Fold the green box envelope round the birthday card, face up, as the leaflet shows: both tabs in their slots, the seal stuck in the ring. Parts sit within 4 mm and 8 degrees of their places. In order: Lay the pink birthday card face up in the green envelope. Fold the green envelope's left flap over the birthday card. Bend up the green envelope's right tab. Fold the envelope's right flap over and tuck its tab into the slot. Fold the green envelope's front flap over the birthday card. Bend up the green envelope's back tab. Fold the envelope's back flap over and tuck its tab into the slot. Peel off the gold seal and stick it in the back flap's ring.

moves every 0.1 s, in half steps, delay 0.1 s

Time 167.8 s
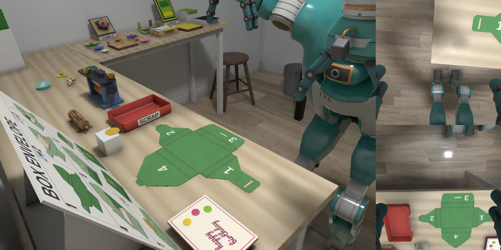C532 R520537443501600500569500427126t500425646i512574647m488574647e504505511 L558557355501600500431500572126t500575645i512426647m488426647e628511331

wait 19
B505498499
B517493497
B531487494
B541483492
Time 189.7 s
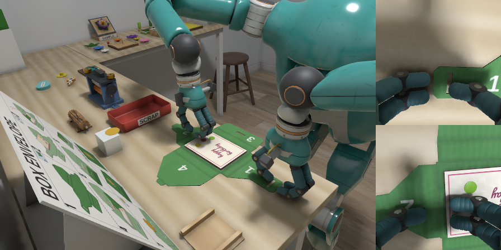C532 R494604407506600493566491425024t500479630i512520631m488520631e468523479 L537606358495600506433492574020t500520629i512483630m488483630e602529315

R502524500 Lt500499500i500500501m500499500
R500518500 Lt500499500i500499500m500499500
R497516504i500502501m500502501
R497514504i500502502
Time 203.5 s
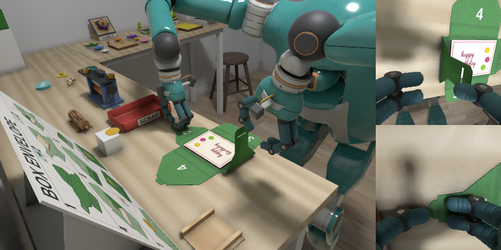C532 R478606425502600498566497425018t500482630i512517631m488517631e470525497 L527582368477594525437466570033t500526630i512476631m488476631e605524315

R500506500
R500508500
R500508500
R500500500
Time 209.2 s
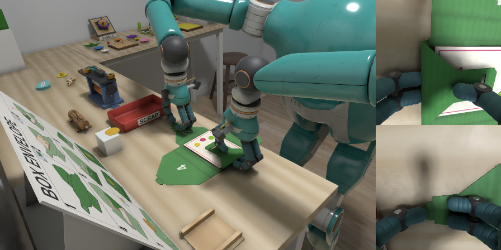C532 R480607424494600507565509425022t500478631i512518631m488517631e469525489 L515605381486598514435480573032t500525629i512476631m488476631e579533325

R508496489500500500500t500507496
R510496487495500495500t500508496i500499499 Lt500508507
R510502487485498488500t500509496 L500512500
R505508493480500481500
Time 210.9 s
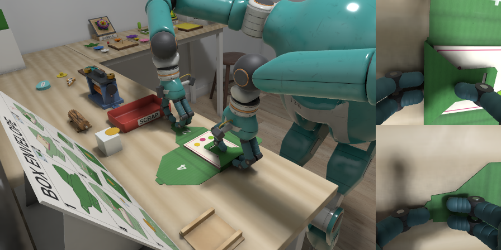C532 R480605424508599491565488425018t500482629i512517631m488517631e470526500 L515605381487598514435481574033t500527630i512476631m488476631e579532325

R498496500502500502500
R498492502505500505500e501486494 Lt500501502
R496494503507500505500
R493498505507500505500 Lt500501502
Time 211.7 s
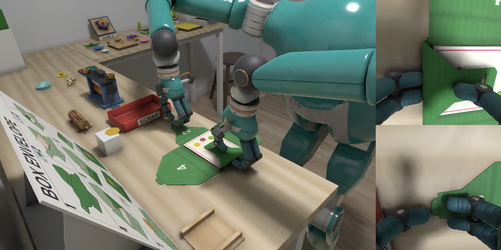C532 R478604425504600496566495425018t500482629i512517631m488517631e470524498 L515605381487598514435481574033t500526629i512476631m488476631e579533325

hold
R500504500502500502500 Lm500500499
R500514500 Lt500501502
R500518500504500503500 L500512498i500501500m500500499
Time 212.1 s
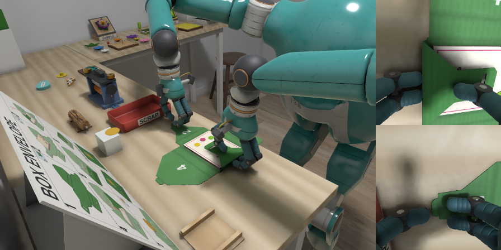C532 R478605425503600497566496425018t500482629i512517631m488517631e470524498 L515605381487598514435481574033t500526629i512475631m488475631e579533325

R500514498504500503500
R501508496504500503500
R501504496505500505500
R503500494507500507500
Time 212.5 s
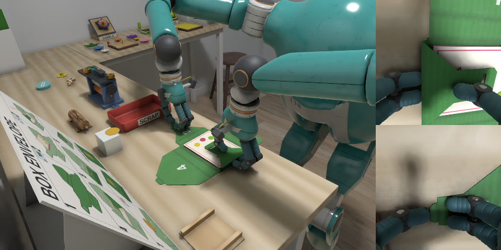C532 R479607425500600500566500424018t500482629i512517630m488517630e469525495 L515605381487598514435481574033t500525629i512475631m488475630e579533325

R505500493507500509500 Lm500501500
R505500493509500509500 Li500501499
R505500493509500507500
R505500491507500505500i500501500
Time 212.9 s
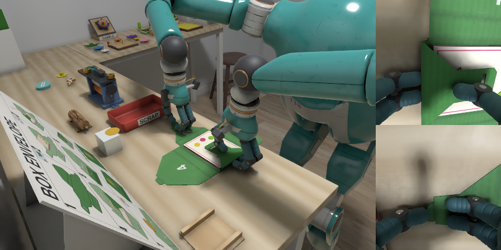C532 R479607424494600507565509425019t500480629i512517630m488517630e469525489 L515605381487598514435481574033t500525628i512475631m488475630e579533325

R507500491t500502500i500501500
R507502491 Lt500503502
R505502493498500498500t500503501 Lt500500501i500502500m500502500
R503502494493500493500 Lt500498500i500503499m500503499
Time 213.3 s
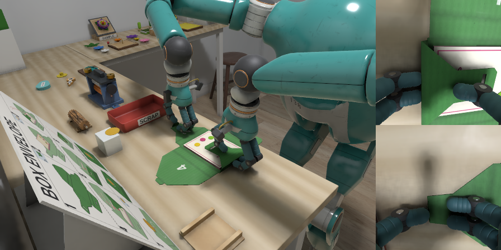C532 R481607422493599508565511425018t500482629i512517630m488517630e468524486 L515605381487598514435481574033t500525628i512475630m488475630e579533325

R503502496484500486500 L500510500t500497500i500504499m500503499
R503504496480500481500
R500504498484500486500 L502510498i500503499
R500504498489500490500
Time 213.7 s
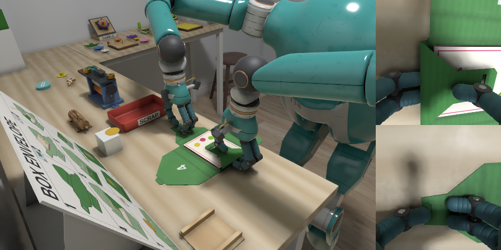C532 R482607421504600496565494425017t500483630i512518631m488517630e469526494 L515606381487598514435481574032t500524627i512475630m488475630e579533325

Lt500499501
R500502502498500498500t500499500 L500510500
R495496505498500498500
R490492511496500497500 L500512500
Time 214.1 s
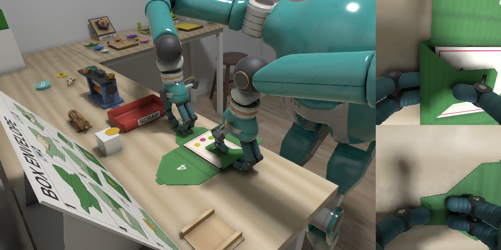C532 R481606422506600493565491425017t500483629i512518631m488517630e469526496 L515606381487598514435481573032t500524627i512475630m488475630e579533325

R488496513496500497500 Lm500502500
R490500511
R493502505498500498500
hold
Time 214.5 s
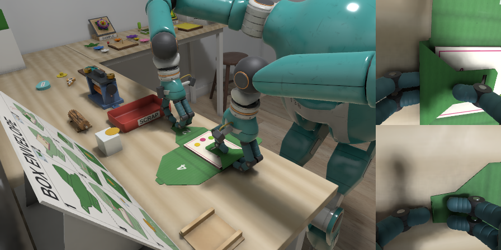C532 R480606424508599491565488425018t500482629i512518631m488517630e470526500 L515606381487598514435481573031t500524627i512475630m488475630e579533325

R498500500
hold
hold
hold
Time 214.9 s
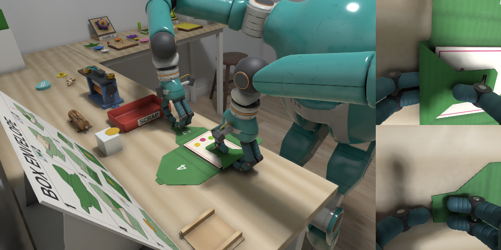C532 R480606424508599491565488425018t500482629i512518631m488517630e470526500 L515606381487598514435481573031t500524626i512475630m488475631e579533325

R498502502502500500500t500501500i500499500m500499500
R496506503507500505500
R493508507511500510500t500503499i500498499m500498499
R495506505507500507500t500501500i500499500m500499500
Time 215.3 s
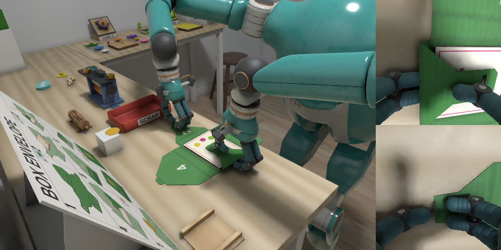C532 R479607425505600495565493425016t500483629i512517630m488516630e470526498 L515606381487598514435481573031t500524626i512475630m488475631e579533325

Rt500502499i500498499m500498499
Rt500501501i500498501m500498501
Rt500501500i500499500m500499500
Rt500502501i500498501m500498501
Rt500504500i500495500m500495500
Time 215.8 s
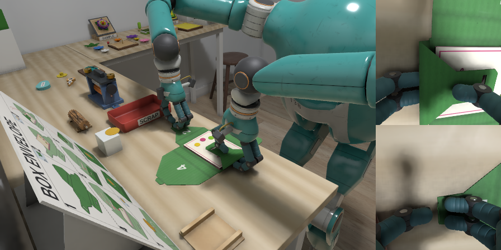C532 R479607425503600496565495425012t500485629i512515630m488514630e470526498 L515606381487598514435481573031t500524626i512475630m488475631e579533325

Rt500504500
Rt500504500i500495500m500495500
Rt500504500i500495500m500495500 L500512500
Ri500495500m500495500
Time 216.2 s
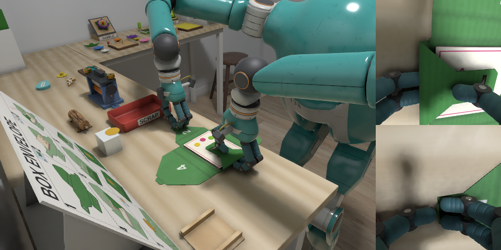C532 R479607425504600496565495425002t500490629i512510631m488509631e470526498 L515606381487598514435481573031t500524626i512475630m488475631e579533325

Rt500504500i500495500m500496500
Rt500500499i500500499m500499499
Rt500502498i500499498m500498498 Lm500503499
R498500500502500500500
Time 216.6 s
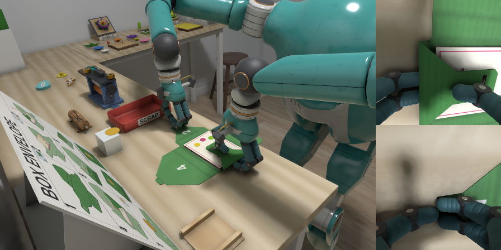C532 R479607425503600496565495425000t500491629i512507630m488507631e470526498 L515606381487598514435481573031t500524626i512475630m488475631e579533325

R500488498507500507500t500503498i500498499m500497498
R503476494515500512500
R510466487518500517500e497474447
R515460482520500517500
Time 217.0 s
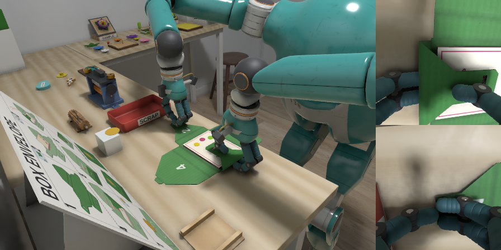C532 R479602424495600505565507425000t500491629i512506630m488507630e469523492 L515606381487598514435481573031t500524626i512475630m488475630e579533325

R519460476520500517500i500499500 L502510500
R522468473516500514500
R522476473511500510500
R517486478505500505500m500498499
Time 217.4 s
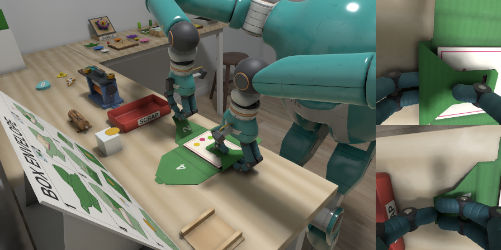C532 R482595421486598517564522427000t500489630i512505630m488506630e469519481 L515606381487598514435481573031t500524626i512475630m488475630e579533325

R510496485 L502512500
Rt500504498
Rt500501500m500499500
Rt500499500i500501500m500501500
